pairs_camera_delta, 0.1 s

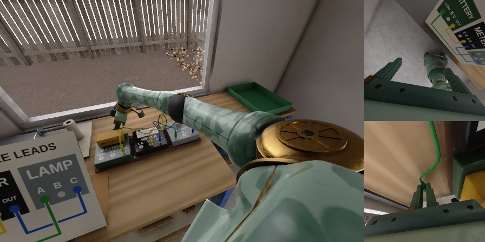R -325 34 706, -47 72 51, 20 65 -73, 10. L -505 194 60, 5 78 62, 62 -51 59, 110. Base. Head -52 41. Camera 519, 0 -76 -65

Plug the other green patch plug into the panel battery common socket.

R: position x=-4 y=-24 z=-19 rotation rx=+2.5 ry=-1.2 rz=-2.4 grip=-9 | L: position x=+0 y=+0 z=+0 | base forward=+0 left=+0 turn_left=+0.0
